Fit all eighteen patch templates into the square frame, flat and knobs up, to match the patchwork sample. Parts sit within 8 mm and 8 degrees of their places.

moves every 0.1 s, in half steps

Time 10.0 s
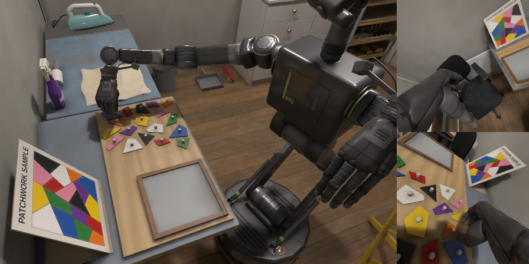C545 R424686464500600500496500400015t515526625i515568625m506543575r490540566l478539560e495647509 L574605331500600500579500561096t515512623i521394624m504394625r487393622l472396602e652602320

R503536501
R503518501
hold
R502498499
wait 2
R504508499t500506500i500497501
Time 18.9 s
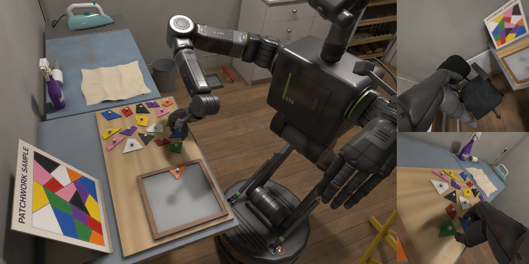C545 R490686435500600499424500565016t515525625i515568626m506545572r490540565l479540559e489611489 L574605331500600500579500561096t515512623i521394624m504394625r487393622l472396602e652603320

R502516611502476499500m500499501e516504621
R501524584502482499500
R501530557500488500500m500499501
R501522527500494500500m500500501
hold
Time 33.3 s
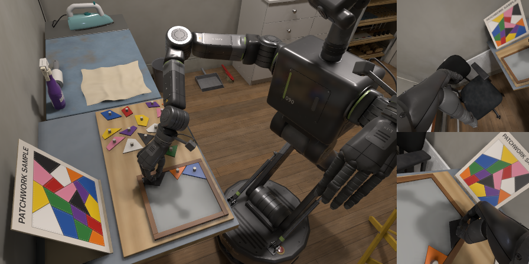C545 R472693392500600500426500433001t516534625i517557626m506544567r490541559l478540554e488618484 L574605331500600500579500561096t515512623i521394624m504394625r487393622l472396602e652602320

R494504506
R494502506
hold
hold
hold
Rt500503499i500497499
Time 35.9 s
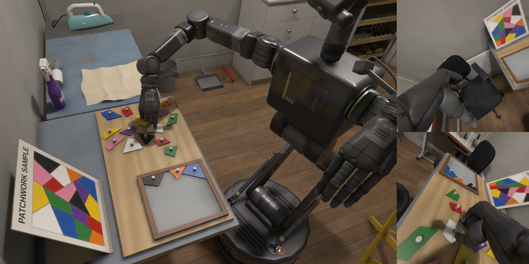C545 R466690457500600500511500401016t515525624i515568626m506543574r490540566l479539560e507623538 L574605332500600500579500561096t515512623i521394624m504394625r487393622l472396602e652602320

R499512511
hold
hold
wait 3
R501498496
hold
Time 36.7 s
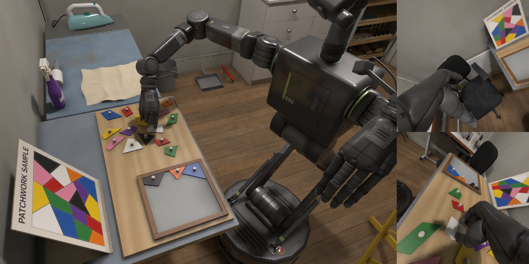C545 R465691457500600500513500401016t515525624i515568626m506543574r490540566l479539560e506623538 L574605331500600500579500561096t515512623i521394624m504394625r487393622l472396602e652602320

hold
hold
R502510499t500502500i500497500
R502520499t500505500i500494500
R502524499e493498492
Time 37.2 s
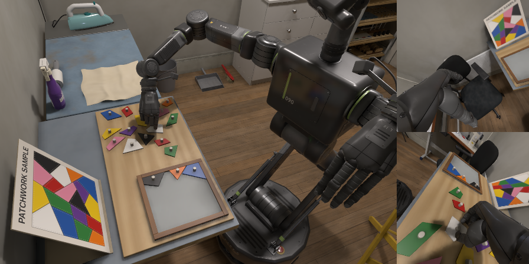C545 R466694457500600500513500401011t515528624i515565626m506543574r490540566l479539560e506624538 L574605331500600500579500561096t515512623i521394624m504394625r487393622l472396602e652602320

R500516500t500504500i500494500
R500508500t500504500i501494500
Rt500504500i501494500
Rt500504500i501494500
Rt500504500i501494500
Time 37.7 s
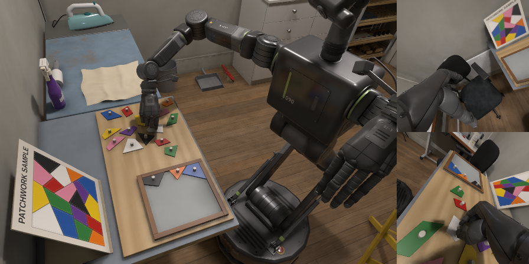C545 R465696457500600500513500401003t515533625i516558626m506543574r490540566l479539560e505623537 L574605331500600500579500561096t515512623i521394624m504394625r487393622l472396602e652602320

Rt500502500i500497499
R500500500t500505498i501494497m500500498r500500498l500500498
Rm500500497r500500497
Rt500508498i501492498m500500497l500500497
R502494499m500500497r500500497
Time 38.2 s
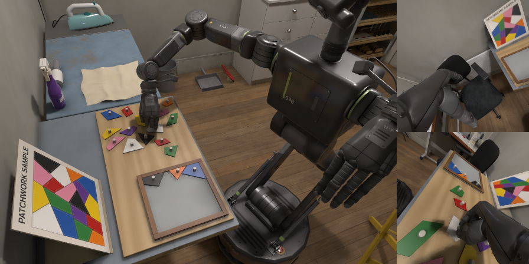C545 R465696457500600500513500401001t515534624i516556626m506543571r491540563l479539557e505623537 L574605331500600500579500561096t515512623i521394624m504394625r487393622l472396602e652602320

R501486497m500500497r500500497l500500498
R501476497t501507498m500500497l500501498
R502468495500504500500
R506462485500512500500m500500497r499501498l500501498
R507460472500522500500
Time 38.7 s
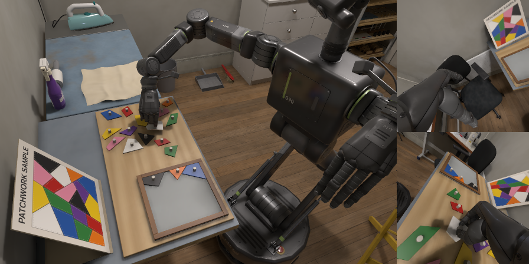C545 R466690455500600500508500400001t515534624i516556626m506544567r490541560l478540554e506623538 L574605331500600500579500561096t515512623i521394624m504394625r487393622l472396602e652602320

R512466449500538500500
R519476432500554500500
R523486420500560500500
R523492420500562500500
R522496423500560500500
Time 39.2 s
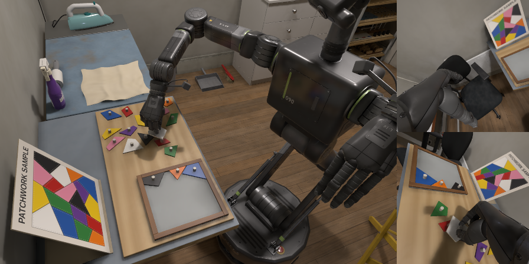C545 R470686440500600501466501406001t515534624i516556626m507544566r490541559l478540554e504620535 L574605331500600500579500561096t515512623i521394624m504394625r487393622l472396602e652602320

R522498423498562501500e465500447
R521496419498566501500e458514434
R523498412498572501500e450520411
R523496401498578501500e445516377
R526496392498586501500e445508341
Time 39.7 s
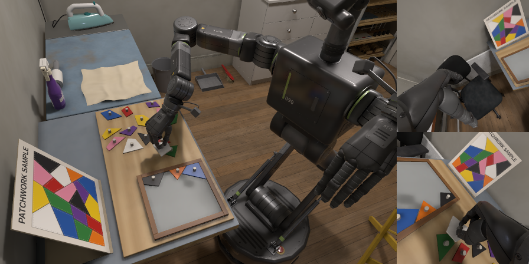C545 R476686419501600500421501438001t515534624i516556626m507544566r490541559l478540554e494622516 L574604331500600500579500561096t515512623i521394624m504394625r487393622l472396602e652602320

R527498389500588500500
R528500391501588502500
R528504397501584502500e493506314
R524508411501574502500e509502341
R518510437500554500500e516504380
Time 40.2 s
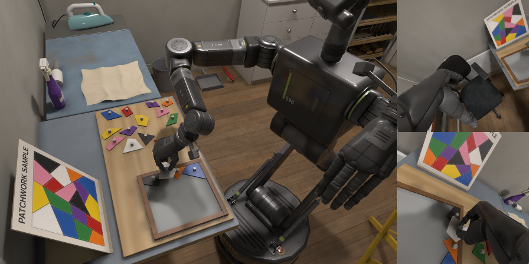C545 R482687395500600500400500500001t515534624i516556626m507544566r490541559l478540554e489624474 L574605331500600500579500561096t515512623i521394624m504394625r487393622l472396602e652602320

R514514459500536500500
R507520483
R501522497
hold
hold
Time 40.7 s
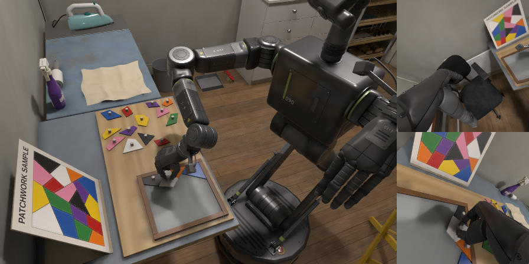C545 R483691391500600500401500511001t515534624i516556626m507544566r490541559l478540554e491627464 L574605331500600500579500561096t515512623i521394624m504394625r487393622l472396602e652602320

R501498502
hold
hold
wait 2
R499498504
hold
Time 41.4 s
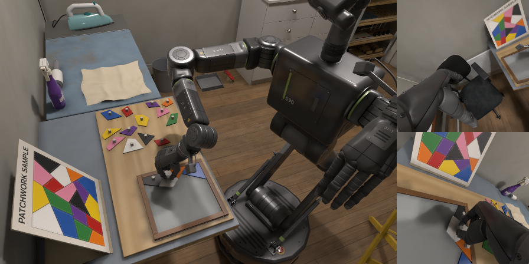C545 R483691391500600500401500511001t515534624i516556626m507544566r490541559l478540554e491627464 L574605331500600500579500561096t515512623i521394624m504394625r487393622l472396602e652602320

R499498504
hold
hold
R501502504500504500500
R501508504500508500500
R501512502
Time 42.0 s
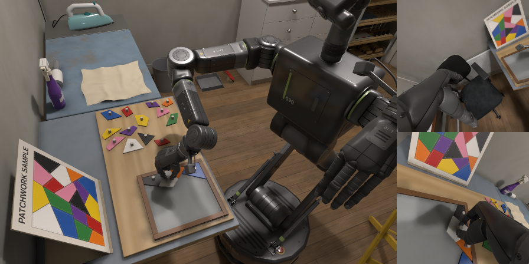C545 R483692392500600500401500513001t515534624i516556626m507544566r490541559l478540554e491627464 L574605331500600500579500561096t515512623i521394624m504394625r487393622l472396602e652602320

R501512502
R500510506
R499506511
R498502511
hold
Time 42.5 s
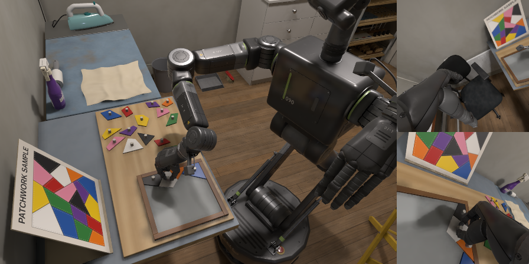C545 R483694392500600500401500514002t515533624i516556626m507544566r490541559l478540554e491629464 L574605331500600500579500561096t515512623i521394624m504394625r487393622l472396602e652602320

hold
R501500502
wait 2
R501498504t501504499i500497499
Rt500499500i500499500
R501496504i500501500
R501494502t500498500i500501500
R501486502t500498500i500502500
R499476504498502501500t500497500i499503500
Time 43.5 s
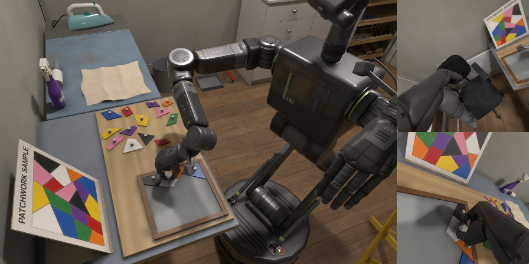C545 R483693393500600501401500514005t515531625i516557626m507544566r490541559l478540554e491629465 L574605331500600500579500561096t515512623i521394624m504394625r487393622l472396602e652602320

R493464517498506501500t500493500i499511499m500500502r500500502l500500502
R485458537500514500500r500498503l501498503e494476525
R472464567500526500500t500497500m500500502r500498503e490478546
R462474593500538500500m500500502r500499503l501499504e489486561
R454490617500548500500m500500502e489498578
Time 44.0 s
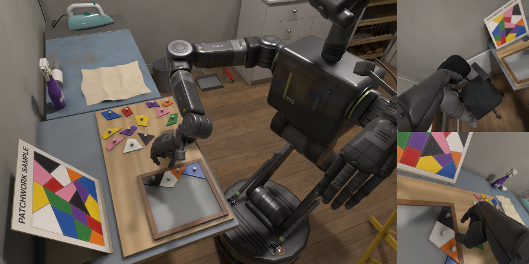C545 R479686403500600500404500529016t515525625i515568625m507544568r490539563l479539557e489625473 L574605331500600500579500561096t515512623i521394624m504394625r487393622l472396602e652602320

R447494628500552500500t500501500m500500502r500500502l500500502e492500587
R444498631500554500500m500500502r500501502l500500501e496502588
R444498633500554500500m500500502e501502590
R446498633502556499500m500500502e506502585
R446498633502556499500m500500502e510500583
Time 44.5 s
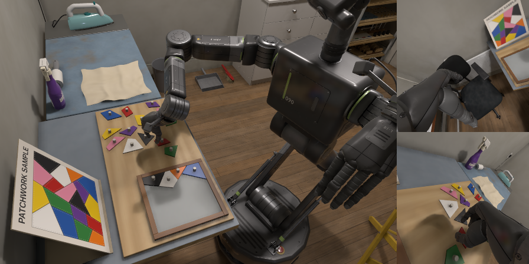C545 R465686433500600500426500567015t515526625i515568625m507543571r490540565l479539559e489625494 L574605331500600500579500561096t515512623i521394624m504394625r487393622l472396602e652602320

R447500630500554500500m500500502e513500580
R447502630500554500500m499500502e516502577
R449504623500550500500e516502566
R454510611502546499500
R466524586502536499500
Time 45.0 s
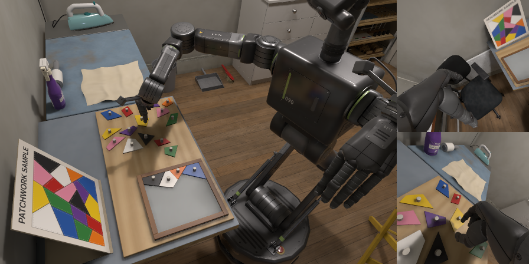C545 R453687462500600499459501591015t515526625i515568625m506543574r490540566l479539559e492625510 L574605331500600500579500561096t515512623i521394624m504394625r487393622l472396602e652602320

R476530559501526502500
R489524529501512502500
hold
hold
R502498499
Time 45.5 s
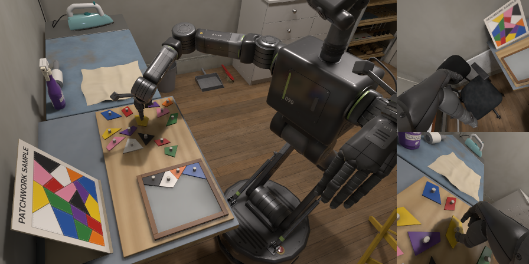C545 R449691470500600500470500596015t515526625i515569625m506543574r490540566l479539559e493627513 L574605331500600500579500561096t515512623i521394624m504394625r487393622l472396602e652602320

hold
hold
hold
R503498497
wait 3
R500508500t500504500i500498500
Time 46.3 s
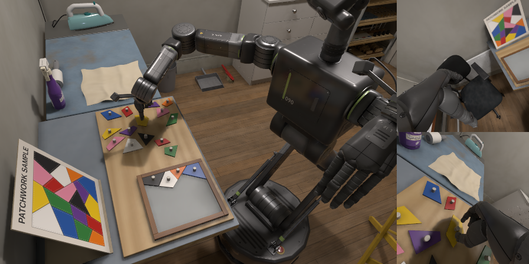C545 R449691470500600500470500595015t515526625i515569625m506543574r490540566l479539559e493627513 L574605331500600500579500561096t515512623i521394624m504394625r487393622l472396602e652602320

R500518500t500506500i500496500
R500522500i500495500
R502518499t500505500i500495500
Rt500505500i500495500
R503504501t500505500i500495500
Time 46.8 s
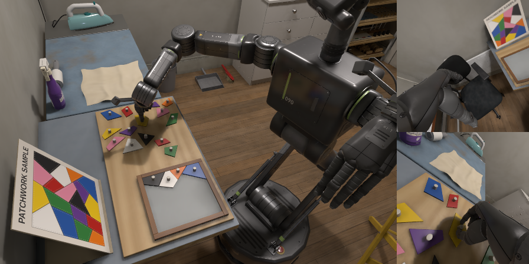C545 R449695469500600500470500595006t515532625i515564625m506543574r490540566l479539559e492629512 L574605331500600500579500561096t515512623i521394624m504394625r487393622l472396602e652602320

Rt500505500i500495500
Rt500505500i501495500
Rt500502499i500498499
Rt500506498i501494498m500500498r500501498l500501498
Rm501500497r500500497l501500497
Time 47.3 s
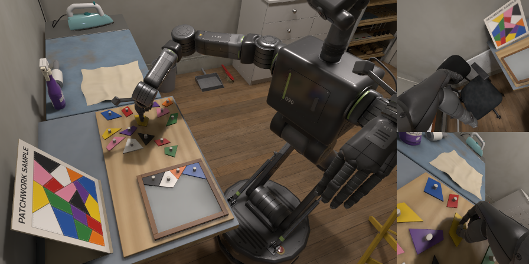C545 R449696469500600500470500595000t515536625i516559625m506543574r490540565l478539559e492629512 L574605331500600500579500561096t515512623i521394624m504394625r487393622l472396602e652602320

Rt501508498i501493498r500500497l501500497
R501494502m500500497r500500497l501501498
R500488500m500500497r500500497l500501498
R502476499t501507498m500500497r500501498l500501498
R503466497500496500500
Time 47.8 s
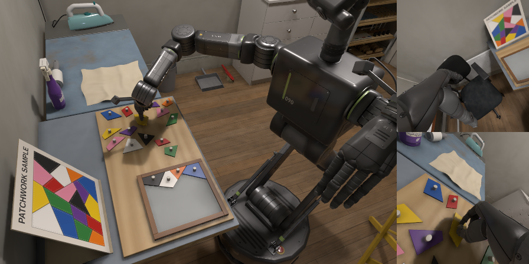C545 R449694469500600500470500595000t515537625i516559625m507543569r490540561l479540555e492628512 L574605331500600500579500561096t515512623i521394624m504394625r487393622l472396602e652602320

R509462490500490500500m500501498r500501499l500501499
R516462480500480500500
R529468462500460500500
R541474446500442500500e503482508
R553484433500428500500e503484508
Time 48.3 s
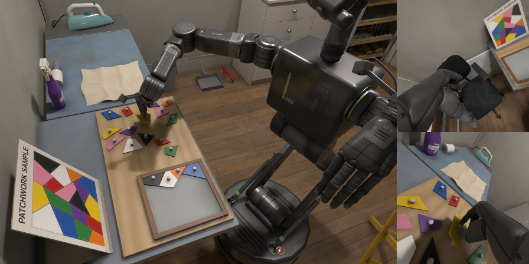C545 R454687463500600500448500586000t515537625i516559625m507545567r490541560l478541554e493626514 L574605331500600500579500561096t515512623i521394624m504394625r487393622l472396602e652602320

R557490425500422500500e501488504
R560496422500416500500e501496502
R559496420500414500500e500496500
R560498422499416498500e499496498
R560498422499416498500e499496498
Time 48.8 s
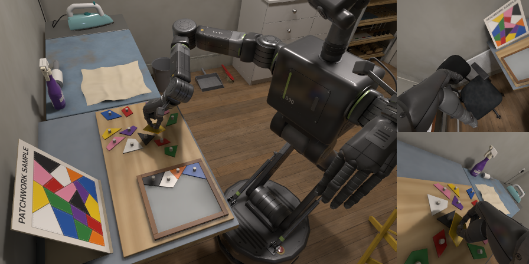C545 R468685445500600501407500535000t515537625i516559625m507545567r490541560l478541554e493624514 L574605331500600500579500561096t515512623i521394624m504394625r487393622l472396602e652602320

R559500420497416499500e499498496
R558498423498416501500e499498496
R559498420498416501500e497496491
R558496423500416500500
R559498420499416498500
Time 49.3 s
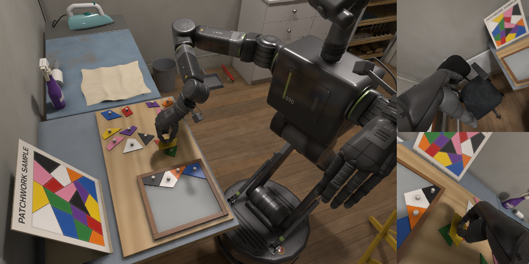C545 R482685427500600501405500467000t515537625i516559625m507545567r490541560l478541554e492623512 L574605331500600500579500561096t515512623i521394624m504394625r487393622l472396602e652602320

R558498423499416498500
R558500423497416499500
R558498423498416501500e491492469
R558498423497418499500e490490459
R557498421497418499500e489488449
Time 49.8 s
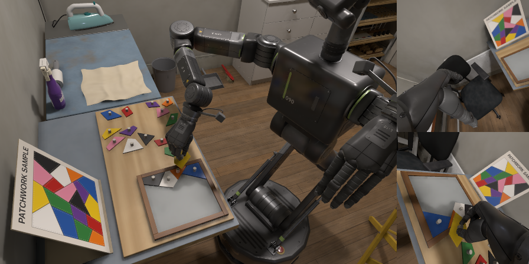C545 R496685408500600501448500415000t515537625i516559625m507545567r490541560l478541554e490622505 L574605331500600500579500561096t515512623i521394624m504394625r487393622l472396602e652602320

R556500424499416498500e488486441
R556500424500416500500
R553502427500422500500
R549506433497430499500
R537510449497444499500
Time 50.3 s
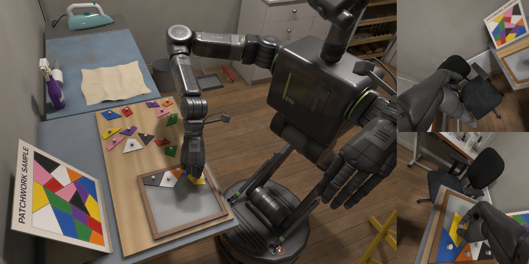C545 R509686391500600501510501400000t515537625i516559625m507545567r490541560l478541554e488620489 L574605331500600500579500561096t515512623i521394624m504394625r487393622l472396602e652602320

R527514467497462499500
R514518485500480500500
R505522496
R501516502
R499508504498500501500
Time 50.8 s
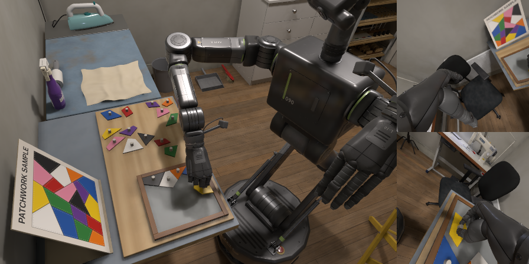C545 R513691386500600501527501404000t515537625i516559625m507545567r490541560l478541554e488623482 L574605331500600500579500561096t515512623i521394624m504394625r487393622l472396602e652602320

hold
R501498504
hold
R501500504500502500500
R502506506500506500500
